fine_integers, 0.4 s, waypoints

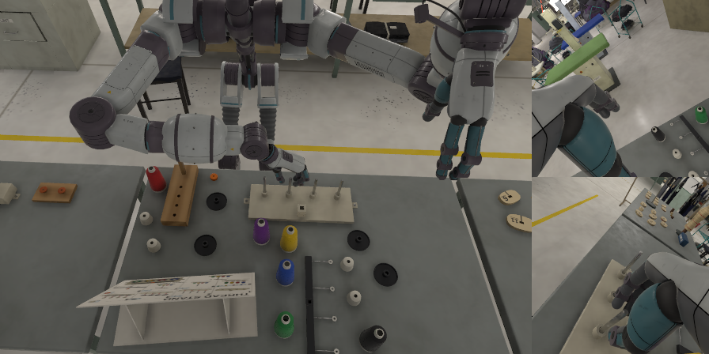R 499 188 882, -1 0 -100, 0 100 0, 27, tips 21 35 153, 33 82 155, 9 82 154. L 740 443 1369, 0 0 -100, -100 0 0, 119, tips 21 14 152, 30 -130 154, 6 -130 154. Base. Camera 1183 134 1850, -58 -2 -81, -5 100 0
49870,18752,88187,-21,-31314,-49,2680,2125,3462,15320,3331,8201,15497,927,8163,15444,73994,44285,136894,22180,-22179,-16,11900,2149,1369,15189,2992,-12965,15358,583,-13016,15447,0,0,0

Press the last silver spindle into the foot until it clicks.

49838,18846,90985,-21,-31314,-49,2740,2115,3436,15359,3328,8212,15496,929,8127,15445,73994,44287,136895,22180,-22179,-15,11900,2149,1369,15189,2992,-12965,15358,583,-13016,15447,6,5,2
